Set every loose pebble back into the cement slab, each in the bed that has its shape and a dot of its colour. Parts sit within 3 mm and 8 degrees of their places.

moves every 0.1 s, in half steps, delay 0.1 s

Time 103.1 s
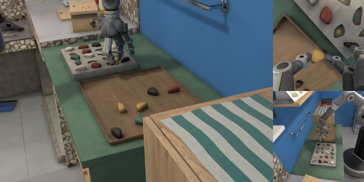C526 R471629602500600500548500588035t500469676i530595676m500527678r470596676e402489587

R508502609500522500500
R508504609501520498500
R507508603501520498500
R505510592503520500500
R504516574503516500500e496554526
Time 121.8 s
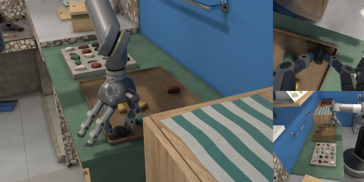C526 R477644487500600500416500446021t500476676i530620660m500520678r470620661e440530567

R500494503501498498500i500492506r500492506
R499484502i500492505r500492506
R499474502i500492505r500492505
R498458513i500492505r500492505
R495446528i500492505r500495503
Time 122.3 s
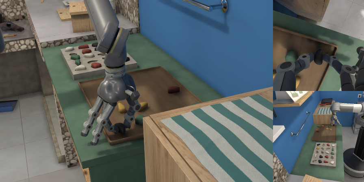C526 R477641488501600500417501445021t500476676i530608669m500520678r470609669e439527567

R491446553500496503500i500492504r500495503
R490458576500494503500i500491504r500496502
R486472601500492500500e439478574
R482486618500490500500i500496502r500497501
R480494624499488502500r500497501
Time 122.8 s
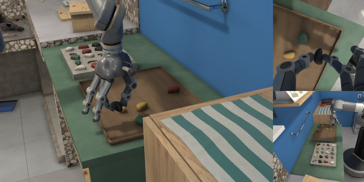C526 R475629504500600500419500442020t500476676i530596675m500520678r470601674e428518581

R481498622500488503500r500496501
R481500622502490501500r500496502
R481500622502490501500
R482500625502488501500e419502555
R483500623500488500500
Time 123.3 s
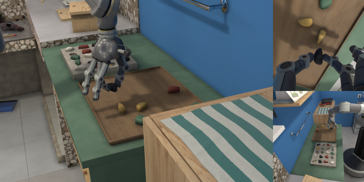C526 R469628538500600500425500434020t500476676i530594676m500520678r470596676e406515600

R481500622500490500500
R481500622502490501500
R481500622502488501500
R483500623502488501500
R483500623503490500500
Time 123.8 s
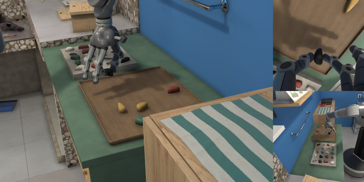C526 R464628572500600500432499426020t500476676i530594676m500520678r470595676e384517611

R480500624501490498500e439518520
R480500624500488500500e446520518
R481500622500488500500e456518513
R483500623502490501500e463520510
R481500622502490501500e470518508
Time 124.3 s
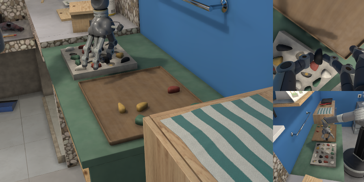C526 R459628607500600499440499420020t500476676i530594676m500520678r470595676e368521616

R481502622503488500500e478520506
R482502620503488500500
R483508613503490500500
R484512604501490498500
R487514584500492500500
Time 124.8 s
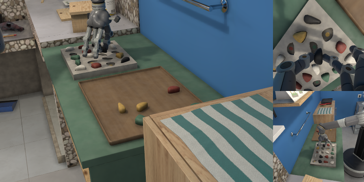C526 R454629640500600500449500414020t500476676i530594676m500520678r470595676e363528618

R490516562502494501500
R497514535
R500512517503498500500
R500516507
R500524500
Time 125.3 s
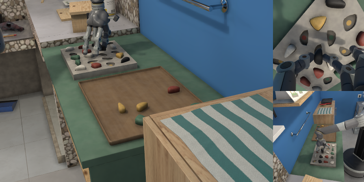C526 R451633655499600499453499412020t500476676i530594676m500520678r470595676e365533618

R501522498
R501514498
R500506500
hold
hold
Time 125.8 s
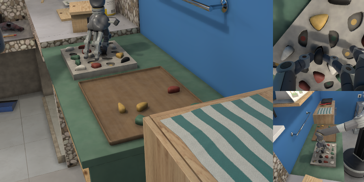C526 R451638655500600500453500412020t500476676i530594676m500520678r470595676e366536618

hold
R500500497
R499500494
hold
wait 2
R501504498501498498500t500504499m500495499
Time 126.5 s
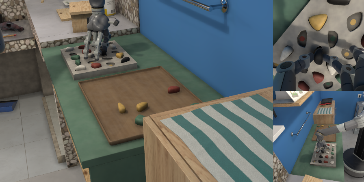C526 R451638654500600500453500412020t500476676i530594676m500520678r470595676e365536619

R501506498500498497500t500501500m500499500
R500506500t500498500m500501500
Rt500497500m500502500
Rt500495500m500503499
R500500500t500491500i500509496m500508500r500508496
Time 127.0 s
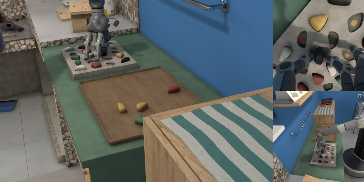C526 R451639654501600500454500411024t500475676i530594676m500522678r470595676e365536619

R500492500t500488500i500519490m500510500r500517491
R501482498t500489500i500520488r500517490
R505470486500498500500t500496500i500516489r500515490e496484499
R509462470500494500500i500513490r500511492e497472498
R517464446500486500500t500502500i500509493r500511491e504460495
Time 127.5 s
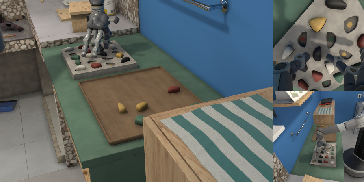C526 R452634652501600500455501411046t500463676i530616663m500532678r470615665e364534619

R524470421499478502500i500506495e510458493
R535480397499472502500r500504496
R539490380500466500500r500505496
R542496373500462500500
R541498372499462502500
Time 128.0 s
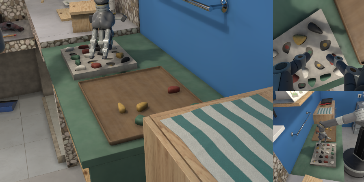C526 R461629626501600501480501402044t500465676i530624657m500533678r470623659e368522616

R539500373497462500500r500501499
R541500374498462499500e561468473
R541498374500462500500e568470467
R541498372499462502500
R541500372497462500500
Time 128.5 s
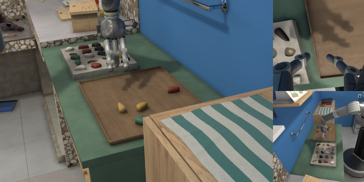C526 R472628591500600501517501401044t500465676i530624657m500533678r470625657e386511608

R541500374498462499500
R541498374500462500500
R541500372500462500500
R541502372498462499500
R540506376498462499500e573496432
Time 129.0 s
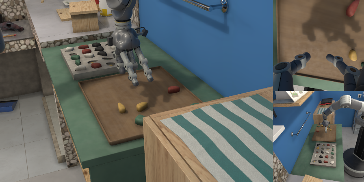C526 R484629556500600501551501414044t500465676i530624657m500533678r470625657e408503592

R537514384500462500500e572506431
R534522391500466500500
R529528412498472499500
R520532438498480499500
R511528464498488499500
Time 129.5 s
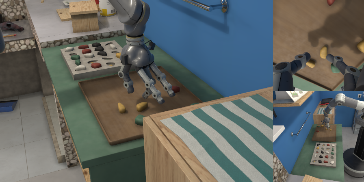C526 R493634528500600501576501435044t500465676i530624657m500533678r470625657e427505573

R506518482
R501508491
R498502499501500498500
R499500502
R500500500500500500500
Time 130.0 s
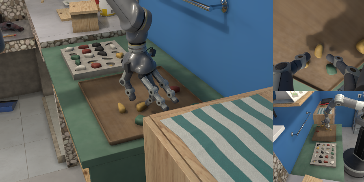C526 R494638524500600501578500438044t500465676i530624657m500533678r470625657e432507569

hold
R499502502t500504500m500496500
R499516502498502499500t500505500m500495500
R499532502497506500500t500505500
R500530503t500505500m500495500
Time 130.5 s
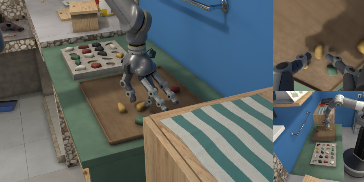C526 R494641524500600500577500437037t500468676i530624657m500529678r470625657e432508570

R502520501t500505500m500495500
R500508500t500505500m500495500
Rt500505500m500495500
Rt500505500m500495500
Rt500505500m500495500
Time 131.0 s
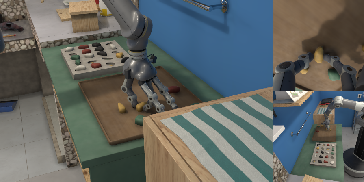C526 R494644524500600499577500436024t500475676i530624657m500523678r470625657e433512570

Rt500501499m500497499
Rt500504498i500497503m500493497r500496503
R500498500t500506497i500493506m500489495r500493506
R500496500t500507498i500493506m500489496r500493506
R500486500t500508498i500492506r500492506
R499472502i500492506m500489497r500492506
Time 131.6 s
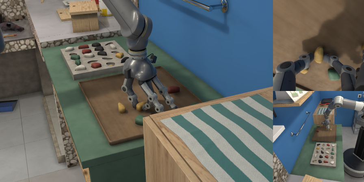C526 R494644524500600499577500436021t500476675i530619662m500521677r470619662e433512570

R493456513i500492506r500492506
R486446527t500507498i500492505r500492505
R474448550500502500500i500492505m500488496r500492505e456464537
R465458573500504500500i500492505r500492505
R453474597499506502500i500492505r500492505
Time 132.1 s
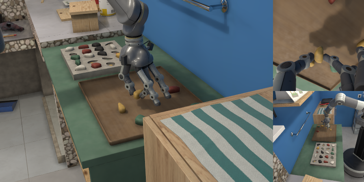C526 R491632530500600500576500435021t500477676i530607670m500521678r470607670e426503575

R445484614499506502500
R442494618500506503500
R442498618502506501500e421496562
R440500617500508500500e418502559
R441500620500508500500e418502552
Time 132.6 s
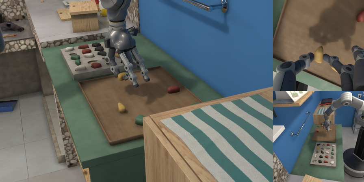C526 R476628560500600500572500431021t500477676i530599675m500521678r470599675e405498592

R441500620502506501500e420504546
R443502617500506503500e421508542
R443502617499506502500
R442500618500506500500
R439500619502506501500
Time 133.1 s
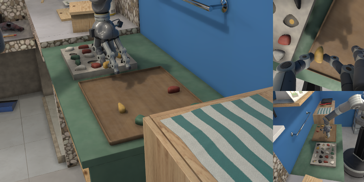C526 R460629592500600499567499426021t500477676i530599675m500521678r470599675e382500604

R440502617502506501500
R446508609500506500500
R452512601502506501500e446532523
R460516582502504501500e460530518
R471516561503504500500
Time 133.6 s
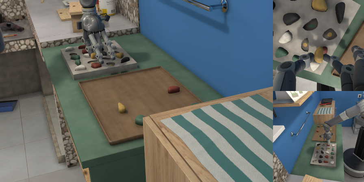C526 R444630623500600499562499422021t500477676i530599675m500521678r470599675e364506611

R483514534
R493512517
R498518506500500500500
R500522500
R500520500
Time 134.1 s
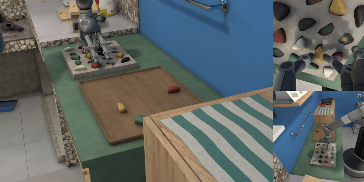C526 R440635633500600499561500421021t500477676i530599675m500521678r470599675e360511613

R500514500
R501508498
hold
hold
hold
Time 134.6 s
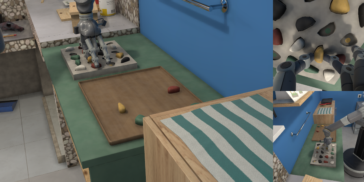C526 R440638633500600499561500421021t500477676i530599675m500521678r470599675e361513614

R500504500t500503499m500494498
R500508500t500500501m500499500
Rt500498500m500501500
Rt500497500m500503500
R500502500t500496500m500504500
R500500500t500491500i500507496m500508500r500507496
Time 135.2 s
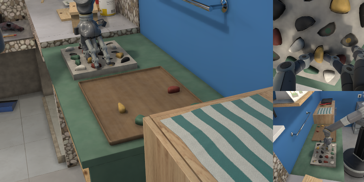C526 R440639632500600500561500421025t500475676i530599675m500523678r470599675e361513614

R500492500t500488500i500514491m500510500r500514491
R501484498i500515491r500515491
R507470490t500496500i500514490m500503500r500514490
R517462480i500512490r500512490
R531464463502502501500t500501500i500509492m500499500r500510492
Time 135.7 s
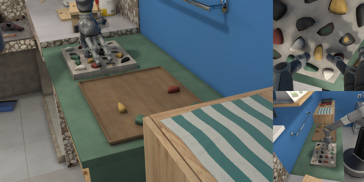C526 R440635632500600500561500421046t500464676i530615665m500533678r470614666e361511613

R546472447i500506495
R562480431e548486488
R572490421500502500500i500502499
R575496416
R575498416r500501499
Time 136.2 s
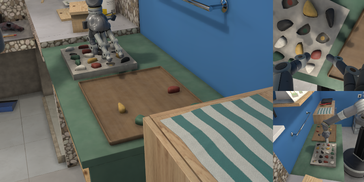C526 R454629616500600500560501420044t500465676i530625657m500533678r470624658e372505610

R575500416500502500500
R572500417i500501499
R573500415498502499500e569512476
R573498415e567516475
R574500418500502500500
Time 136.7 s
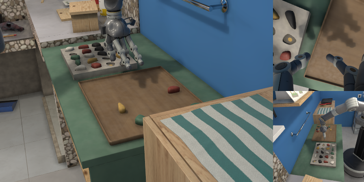C526 R475629593499600500559501419044t500465676i530623658m500533678r470624658e393506603

R574500418500504500500
R573500415
R573500415
R573500415500502497500
R573498415e564526452
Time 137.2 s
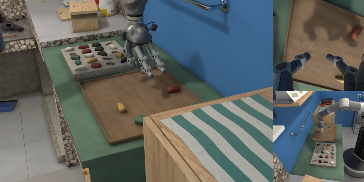C526 R495629570499600500557501418044t500465676i530623658m500533678r470623658e413510592

R574498418501502498500
R574500418
R573500415498502499500
R573500415498504499500
R574502418
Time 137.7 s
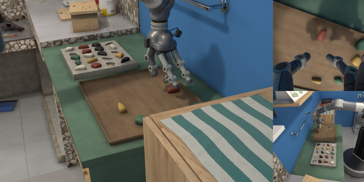C526 R516629547499600500556500417044t500465676i530623658m500533678r470623658e431518576

R572506417501502498500
R569516421
R563524430e541562419
R550530445500502497500
R536532460
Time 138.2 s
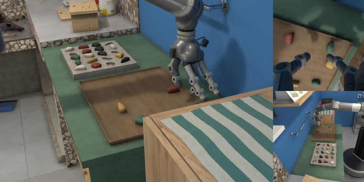C526 R535632525498600500555501416044t500465676i530623658m500533678r470623658e446532553

R523528475
R511520488
R506510499
R502502501501500498500
hold
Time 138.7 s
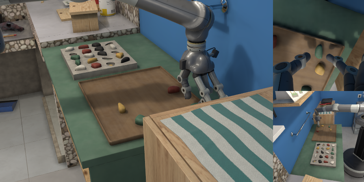C526 R541638519499600500554500416044t500465676i530623658m500533678r470623658e450541543

hold
R502516501t500504500m500495500
R502530501500502497500t500505500
R501532498t500505500m500495500
R500520500t500505500m500495500
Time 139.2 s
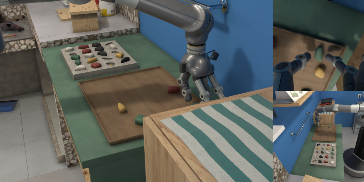C526 R541642519500600500553500415038t500468676i530623658m500529678r470623658e450543542

R500508500500500500500t500505500m500495500
Rt500505500m500495500
Rt500505500m500495500
Rt500505500m500495500
Rt500499500m500494500
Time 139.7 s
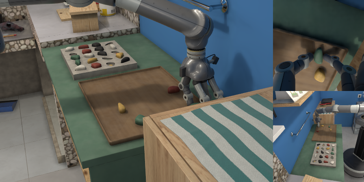C526 R541644519500600500553500415025t500474676i530623658m500522678r470623658e450545541

Rt500502499i500501499m500496498r500501499
Rt500505498i500499501m500492496r500498501
R500496500t500509497i500494505m500489495r500494505
R498484499i500491507r500491507
R497472500i500491507m500490497r500493505
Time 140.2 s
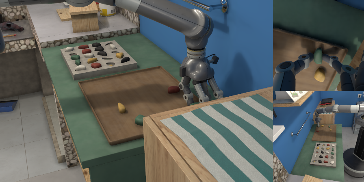C526 R541644519500600500553500415021t500475675i530620662m500520677r470617664e450544542

R493456513500498500500i500492506r500495503
R484446526500494500500i500492505r500499501
R469446547500482500500i500492505r500501499
R452456567499468502500e468438578
R440470587499456502500i500493504m500489496
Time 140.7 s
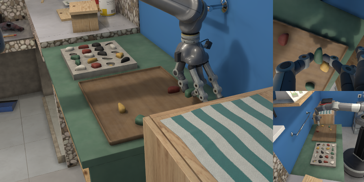C526 R536631526501600501561500421021t500476675i530607671m500520678r470605672e447532550

R430484600499448502500
R426494607499444502500
R426498607499444502500i500496502r500505497
R427500608499444502500
R427500608499444502500e442460557
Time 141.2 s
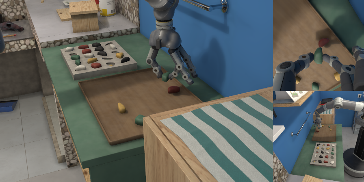C526 R517628554501600501592499460021t500476675i530600674m500520678r470604673e433515572

R426500607499444502500i500497501e443464552
R426500607499444502500e443466545
R429498606499444502500e445468539
R427500605500446503500i500498501e448472534
R427498605500446503500
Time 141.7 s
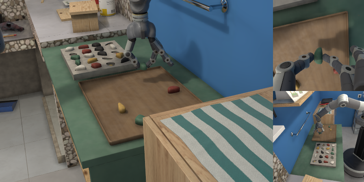C526 R497628583501600500599499513021t500476675i530596676m500520678r470608671e416504586

R429500606499444502500
R427500608500444500500
R426500607500446500500
R427500605499446502500
R428502603500446503500e457498526
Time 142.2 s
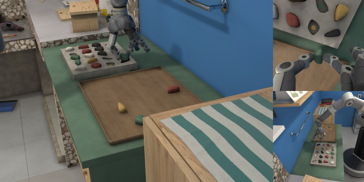C526 R477628612500600500579500562021t500476675i530595677m500520678r470608671e403498593

R433508600502448501500
R437512590500450500500
R451514571500460500500
R464514553502470501500
R478514531502482501500
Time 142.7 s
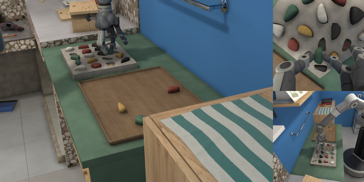C526 R460631636500600500544500590021t500476675i530595677m500520678r470608671e393499599

R489512515500492500500
R495518506500496500500
R499524502
R503522500
R503514500
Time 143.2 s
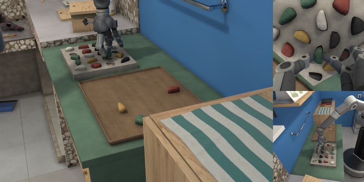C526 R458637639499600500538500593021t500476675i530595677m500520678r470608671e393502601

hold
hold
hold
R499506502501498498500t500503499m500495498
R498510503t500501500m500499500
Rt500498500m500501500
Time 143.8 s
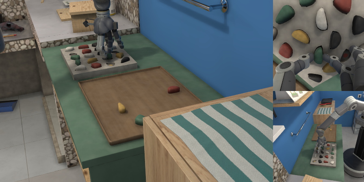C526 R458638639500600500537500593021t500476675i530595677m500520678r470608671e394504602

Rt500497500m500502500
Rt500496500m500504500
Rt500491500i500509496m500509500r500505497
R500492500t500489500i500517491m500509500r500511492
R501482498t500489500i500517490m500507500
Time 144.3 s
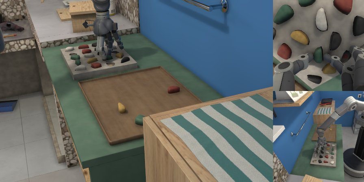C526 R458639640500600500537500593030t500472675i530596676m500525678r470608670e394504602

R507470490t500496500i500514490r500506495
R514464481500498500500t500501500i500512491r500505495
R528464464500494500500i500512491r500507494
R543470447500490500500r500508494
R556480432500488500500e533486472
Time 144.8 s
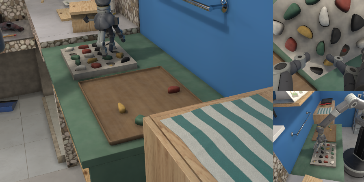C526 R461631635501600501535499594044t500464675i530620661m500532678r470620661e395498598

R562490421499486502500i500502498e541492468
R564496418499484502500
R567498417500484500500
R567500417500484500500
R567500417498484499500
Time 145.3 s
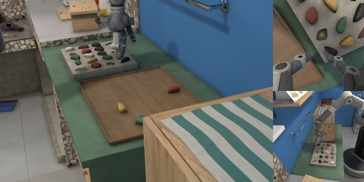C526 R478629615500600501521499598044t500465675i530624657m500532678r470623658e407495588

R565500416498486499500
R565500416500486500500
R567500417500484500500
R567500417500484500500e546516457
R566500419500484500500e543518457
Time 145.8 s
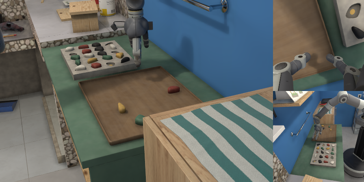C526 R496629592500600500506500600044t500465675i530625657m500532678r470623658e421497575

R564500418500484500500e544520453
R565504416501484498500
R567506417501486498500
R560514423500486500500
R555522431500486500500
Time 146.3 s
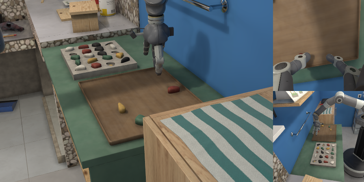C526 R514629569500600501491499600044t500465675i530625657m500532678r470623658e434504562

R545530444500488497500
R534532460500492497500
R519528477
R509520487500498500500
R504508495
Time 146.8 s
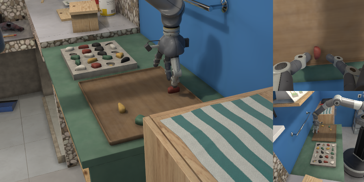C526 R525637556500600500481500598044t500465675i530625657m500532678r470623658e442514552

hold
R500500500
hold
R500504500t500503500m500496500
R500518500t500504500m500495500
